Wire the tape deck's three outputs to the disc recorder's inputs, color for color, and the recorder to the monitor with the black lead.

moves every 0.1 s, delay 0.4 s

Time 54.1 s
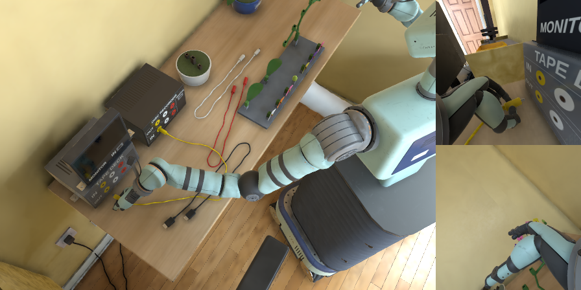C563 R610711498408489463466481592081t513490603i518589604m503590605e711757456 L419785348449582525545500589004t516475591i516454592m506463553e526760349

L498498501500505499500t498495497
L494498503499509498500
L493498504499508499500
L494499504500505499500
L495498504
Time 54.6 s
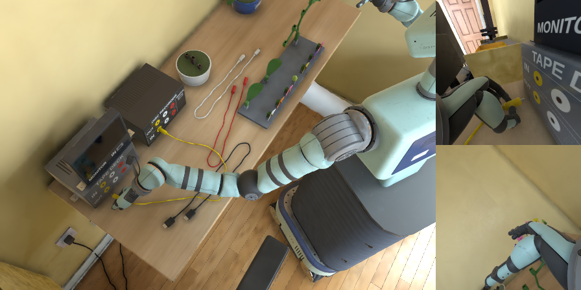C563 R610711498408489463466481592081t513490603i518589604m503590605e711757456 L418786348450582526546500589004t515475591i516454592m506463553e525759350

L496498503
L497497502
L497497502
L498498502
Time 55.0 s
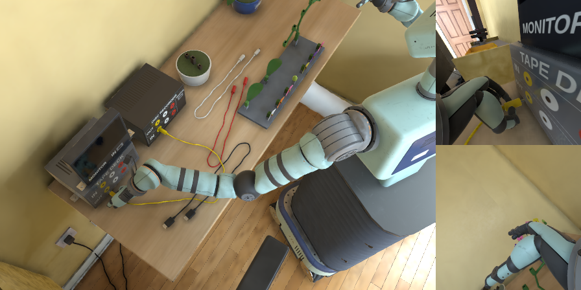C563 R610711498408489463466481592081t513490603i518589604m503590605e711757456 L415786350454584530554499584004t514475591i516454592m506463553e522756348

L499498502
L499498502
L499499502
hold
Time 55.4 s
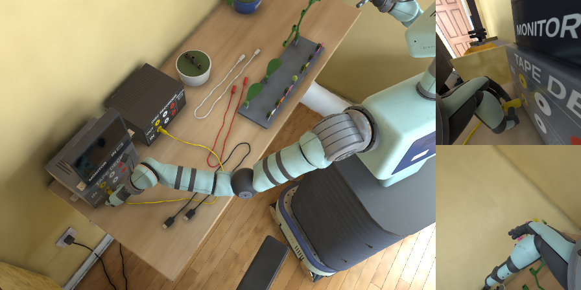C563 R610711498408489463466481592081t513490603i518589604m503590605e711757456 L413786351454584530554499584004t513475591i516454592m506463553e520755349

hold
L501499500
L503499499
L506499497
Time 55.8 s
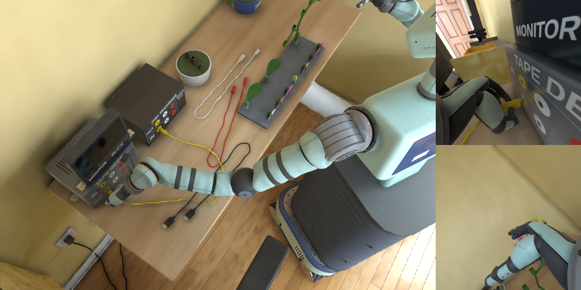C563 R610711498408489463466481592081t513490603i518589604m503590605e711757456 L413786351454584530554499584003t512475590i516454592m506463553e520754349

L509498495
L509497494
L507498495
hold
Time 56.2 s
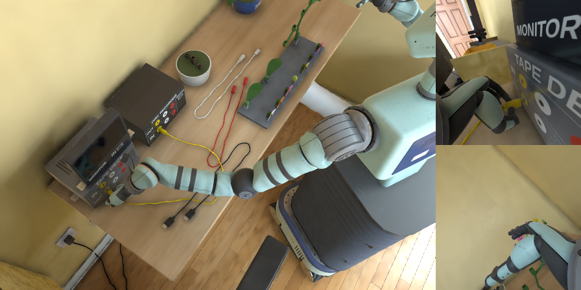C563 R610711498408489463466481592081t513490603i518589604m503590605e711757456 L413786351454584530554499584004t513475591i516454592m506463553e520755349

hold
hold
L499498501501498503500
L498498502503496506500
